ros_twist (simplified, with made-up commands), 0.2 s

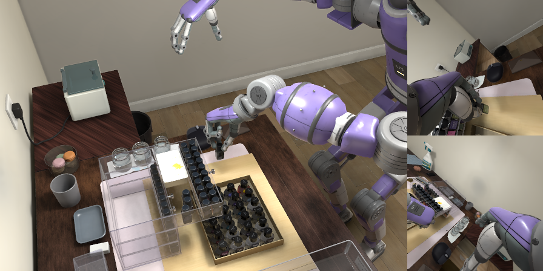R 531 -263 992, 0 0 -100, 100 0 0, 96, tips 15 -12 123, 21 106 124, 4 106 125, -13 107 122. L 580 -84 796, 24 10 -96, -38 92 0, 9, tips 15 -33 124, 24 -55 126, 6 -58 125, -10 -41 58. Camera 962 564 1525, -34 -65 -68, -87 49 -4

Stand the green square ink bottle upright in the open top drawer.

right_twist: {linear: {x: 0.000, y: 0.000, z: 0.000}, angular: {x: 0.00, y: 0.00, z: 0.00}}
right_gripper: {position: 0.096}
right_thumb: {thumb_x: 0.000, thumb_y: 0.000, thumb_z: 0.000}
right_index: {index_x: 0.000, index_y: 0.000, index_z: 0.000}
right_middle: {middle_x: 0.000, middle_y: 0.000, middle_z: 0.000}
right_ring: {ring_x: 0.000, ring_y: 0.000, ring_z: 0.000}
left_twist: {linear: {x: 0.010, y: 0.007, z: 0.211}, angular: {x: -0.01, y: -0.01, z: 0.03}}
left_gripper: {position: 0.000}
left_thumb: {thumb_x: 0.000, thumb_y: 0.000, thumb_z: 0.000}
left_index: {index_x: 0.000, index_y: 0.000, index_z: 0.000}
left_middle: {middle_x: 0.000, middle_y: 0.000, middle_z: 0.000}
left_ring: {ring_x: 0.000, ring_y: 0.000, ring_z: 0.000}
